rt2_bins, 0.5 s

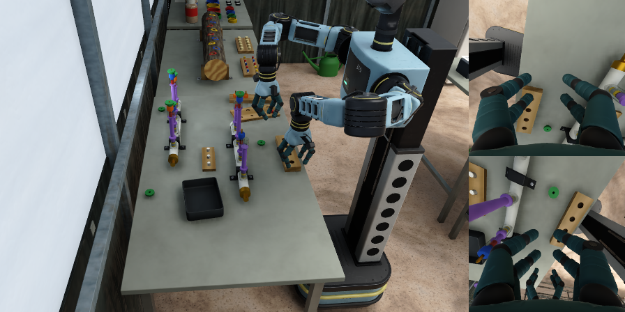R 401 -38 191, -6 9 -99, -92 -40 2, 21, tips 19 -20 131, 19 18 131, -19 18 131, -19 -18 130. L 330 147 117, 0 0 -100, 97 26 0, 46, tips 18 31 131, 19 -31 131, -19 -31 131, -19 31 131. Base. Camera 637 1142 904, -8 -79 -61, -100 8 2

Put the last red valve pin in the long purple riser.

0 95 47 91 148 134 103 197 128 128 128 128 128 128 128 128 128 128 128 128 128 128 128 128 128 128 151 128 128 128 128 128 128 128 128 128 128 128 128 128 128 128
